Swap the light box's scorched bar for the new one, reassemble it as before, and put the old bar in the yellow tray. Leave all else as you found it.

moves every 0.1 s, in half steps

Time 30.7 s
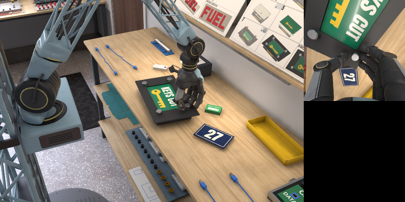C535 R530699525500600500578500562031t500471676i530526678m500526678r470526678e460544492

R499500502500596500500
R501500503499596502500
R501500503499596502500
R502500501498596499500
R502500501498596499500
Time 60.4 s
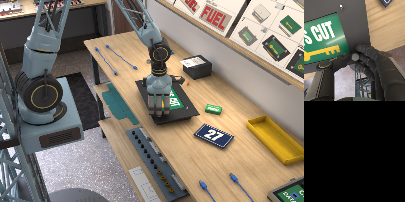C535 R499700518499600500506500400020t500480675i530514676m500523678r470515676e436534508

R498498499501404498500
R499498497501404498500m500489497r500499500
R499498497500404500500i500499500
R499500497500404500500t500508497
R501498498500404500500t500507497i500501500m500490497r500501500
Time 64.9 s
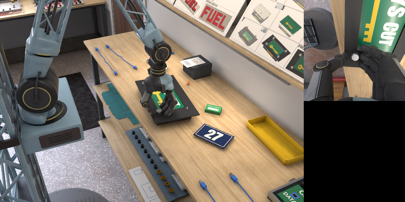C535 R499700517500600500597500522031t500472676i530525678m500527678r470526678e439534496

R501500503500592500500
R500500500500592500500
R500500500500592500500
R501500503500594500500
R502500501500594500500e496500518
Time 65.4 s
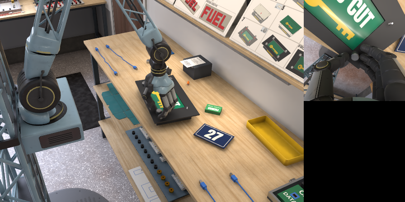C535 R499700517500600500584500446031t500472676i530525678m500527678r470526678e437534502

R502500501500596500500
R502500501500596500500
R502500501500596500500
R500500500500596500500
R501500498500596500500t500502500i500498500m500497500r500498500
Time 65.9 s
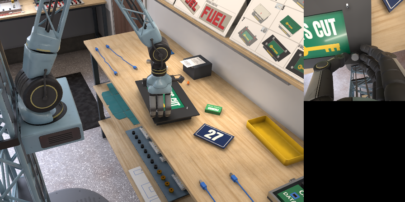C535 R499700518500600500509500400031t500472676i530526678m500527678r470526678e435534508

R501500498500594500500t500505500i500495500m500494500r500495500
R503500499500594500500t500505500
R501500498500566500500t500505500i500495500m500494500r500495500
R500500500498528499500t500501499i500500499m500498499r500500499
Rt500505498i500498499m500497498r500499499
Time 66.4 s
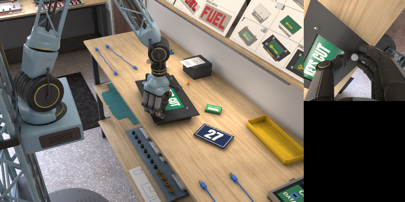C535 R500700517500600500438500422023t500476676i530520678m500522679r470521678e434535514

Rt500509496i500497498m500494497r500497498
R500500500500498500500t500511496i500495499m500493498r500495499
R500498500500470500500m500492498r500495499
R498498499500432500500
R498498499500410500500t500509497i500498499m500490497
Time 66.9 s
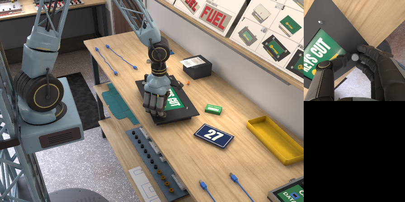C535 R500700518500600500458500409020t500479675i530516676m500523678r470516676e434535512

R498498499500404500500r500499500
R498498499500402500500i500498500r500499500
R498498499500402500500t500509497
R498498499500404500500
R498498499500404500500t500510497r500499500
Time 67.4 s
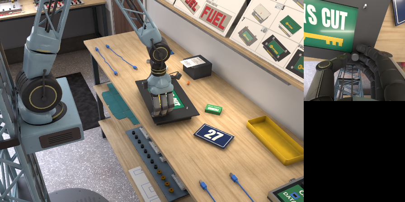C535 R499700518500600500547499411020t500479675i530514676m500523678r470515676e436534505

R498498499500404500500m500489497
R499498497500404500500
R499498497500404500500
R501498498502404501500
R501498498502406501500t500508497
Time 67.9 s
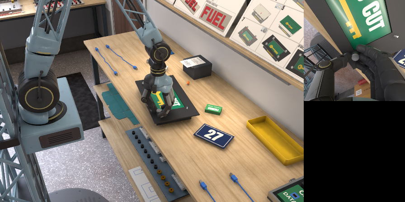C535 R499700517500600500599500483020t500480675i530514676m500523679r470514676e438533498

R501498498500406500500t500507498
R501498498500404500500m500489497
R501500498500404500500t500507498r500501500e508502469
R501500498500404500500t500507498i500501500m500490497
R500498500500404500500t500506498m500491498r500501501
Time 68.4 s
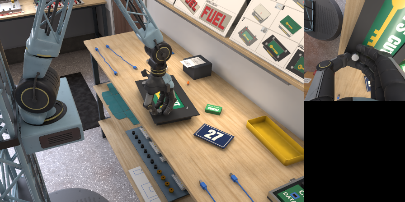C535 R499700517500600500574500567020t500479675i530514676m500523679r470515676e440534491

R500500500500404500500m500492498r500501501
R501500498500404500500t500505498m500491497
R500498500500404500500i500501500m500492497r500501500
R500500500500404500500t500504499i500501501m500492498
R500500500500406500500
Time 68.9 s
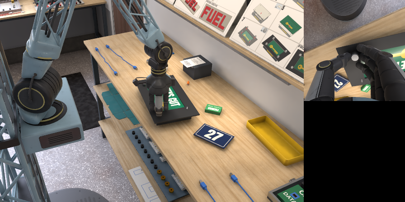C535 R499699517500600500492500600021t500479676i530515676m500523679r470516677e442535484

R500500500500406500500t500506498m500491497
R500500500500404500500m500492497
R500500500500402500500t500505498
R500500500500402500500m500493498
R500500500500402500500e517512455
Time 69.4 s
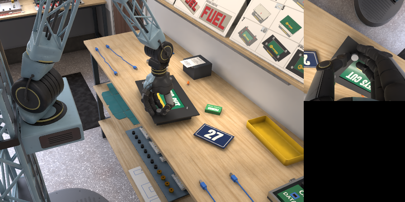C535 R500699517500600500416500554021t500478676i530516677m500522679r470516677e446536475

R500498500500400500500t500506498
R500498500500408500500t500505498m500494498
R500500500500446500500t500502499m500498499
R500500500500490500500t500499500m500500499
R498500499500518500500i500501500m500501500r500501500
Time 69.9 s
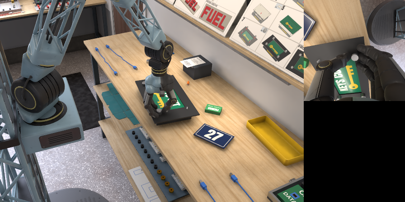C535 R500699517500600500400500497022t500477676i530516677m500523679r470516677e449539467

R498500499500536500500t500499500i500502500r500502500
R498498499500564500500t500499500m500501500
R498498499500588500500t500497500i500504500m500503500r500504500
R498498499500598500500t500494500i500508501m500504500r500506501
R500500500500598500500t500495500r500507501
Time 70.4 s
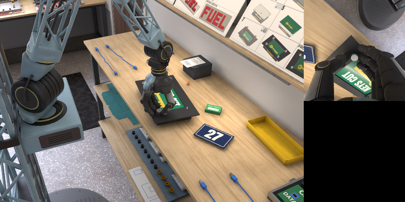C535 R499699517500600500418500557028t500474676i530520678m500526679r470520677e446536475

R500500500500596500500t500497500m500501500
R498500499500596500500i500503500m500499499
R498500499500596500500
R500500500500596500500t500501500r500501500
R499500502500596500500
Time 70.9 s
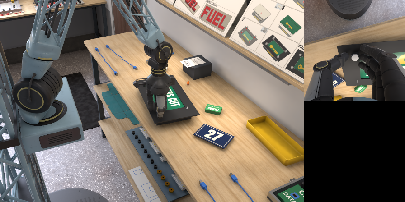C535 R499699517500600500496500600031t500471676i530526678m500526678r470525678e442535484

R497500501500596500500
R497498501500596500500
R500498500500596500500
R499500502500594500500
R499500502500592500500
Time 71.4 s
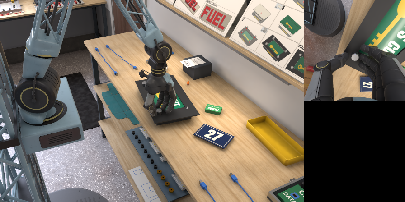C535 R499699517500600500571500571031t500472676i530526678m500526678r470526678e440534491

R499500502500590500500
R500500500500592500500
R500500500500592500500
R501500503500592500500
R501500503500592500500
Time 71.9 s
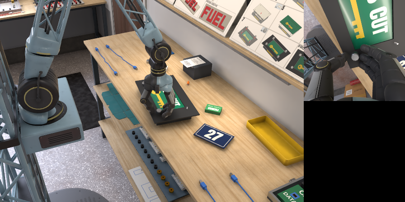C535 R499699517500600500600500491031t500472676i530526678m500526678r470526678e438533498

R501500503500592500500
R500500500500592500500
R500500500500592500500
R502500501500594500500
R502500501500594500500
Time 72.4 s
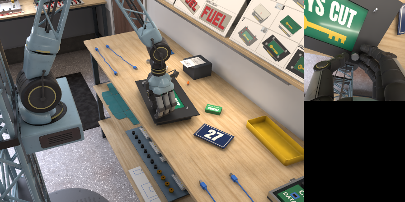C535 R499699518500600500556500417030t500472676i530526678m500526678r470526678e436534505

R502500501500594500500
R501500498500596500500
R501500498500596500500t500503500i500497500m500498500r500498500
R503500499500596500500t500505500i500495500m500495500r500496500
R502500501500592500500t500505500r500496500
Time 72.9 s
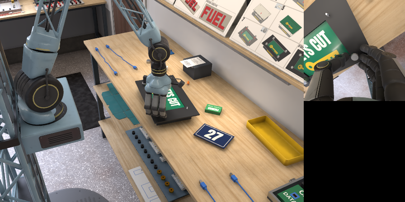C535 R500699517500600500461500408027t500474676i530524678m500524678r470524678e434535512

R500502500499560502500t500505500i500495500m500499500r500496500
Rt500501500i500499500r500499500
R501500498500502500500t500504498i500499499m500497499
Rt500508497i500497499m500494499r500497499
R500500500498494499500t500512495i500495498m500493498r500495498e502498492
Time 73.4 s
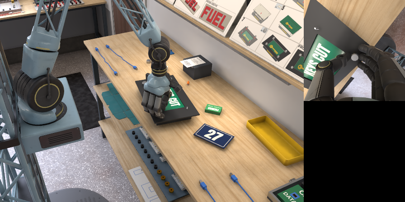C535 R500699517500600500438500422022t500478676i530520677m500523678r470521678e434535514

R500500500498462499500t500511496e504496482
R498498499500426500500t500511496i500496499m500492498r500496499
R498498499502408501500
R498498499500404500500
R498498499501402498500m500490497
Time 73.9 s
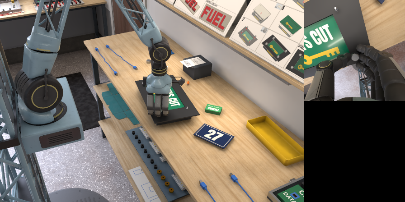C535 R499700518500600499496499400020t500480675i530514676m500523678r470516676e435534509

R498498499501402498500
R499498497500402500500i500499500r500499500
R499498497500404500500t500510497
R499498497502404501500
R501498498502404501500m500489497
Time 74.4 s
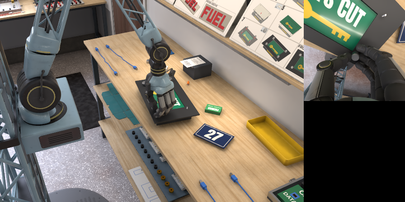C535 R499699517500600500577500436020t500480675i530513676m500523678r470515676e437534502

R501498498500404500500
R501498498500404500500t500509497
R501498498500404500500t500508497i500501500m500490497r500501500
R501500498500404500500t500507498i500501501m500491498r500501501
R500498500500404500500t500506498i500502501m500492498r500502501
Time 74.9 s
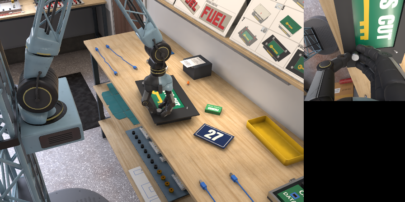C535 R499699517500600499599500513020t500480675i530514676m500523679r470515676e439533495

R500498500502404501500m500491498
R500500500502404501500t500505498m500492497
R500500500500404500500t500504498i500501500r500501500
R500500500500404500500t500504499m500493498
R500500500500404500500i500501500m500493498r500501500
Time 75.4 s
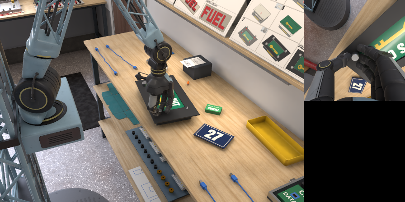C535 R499699517500600500542500591021t500479676i530515677m500523678r470517677e441534488

R500498500500404500500t500507498i500499500m500492498r500499500
R500498500500404500500
R500500500500404500500t500508497
R500500500500404500500t500507498
R500500500500404500500t500506498i500501500r500501500e514508462
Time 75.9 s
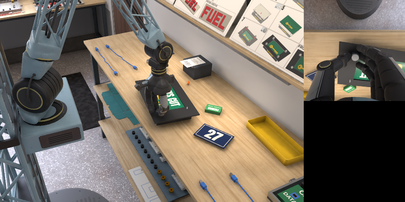C535 R500699517500600500454500589020t500480676i530515677m500523679r470516677e444535480

R500500500500404500500t500504499m500493498
R500500500500402500500
R499500502500400500500t500503499i500501501
R499500502500400500500t500504499
R500498500500414500500
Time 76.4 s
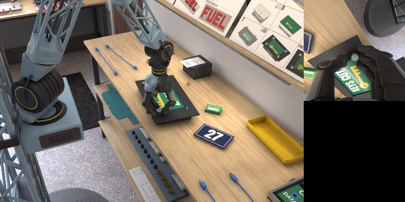C535 R500699517500600500401500515021t500479676i530516678m500523679r470517677e448538470

R500496500500452500500
R498494499500486500500r500501501
R498492499t500504499
R500492500i500501500m500494499
Rt500503499m500495499r500501500
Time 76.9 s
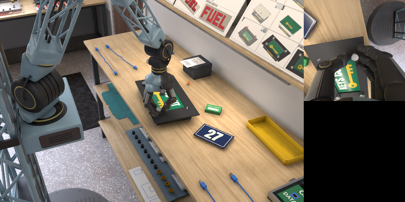C535 R500698517500600500400500494021t500478676i530516678m500523679r470518678e447538467

R500498500500500500500
R500500500t500502499i500501500m500495498
hold
R500494500500502500500
R500480500500506500500t500504499i500499500m500494499
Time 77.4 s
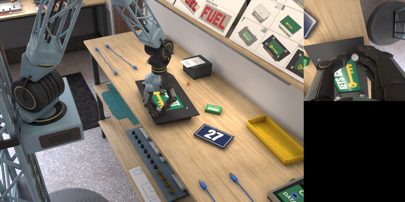C535 R500697517500600500400500494021t500478676i530518678m500523679r470519678e447538467

R497468505500512500500t500507498i500498499m500493498r500498500
R493474519500518500500
R487486536500528500500
R481494559500540500500t500505498m500494498
R473498576499548502500t500503499i500501500r500501500
